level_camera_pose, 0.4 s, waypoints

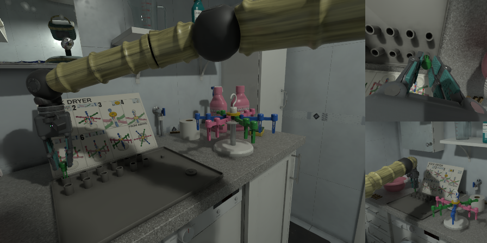R -385 218 515, -1 100 1, -88 0 -47, 24. Base. Camera 307, -1 22 98, 100 5 0
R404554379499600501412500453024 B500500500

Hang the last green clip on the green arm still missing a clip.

R404553379499600501412500453000
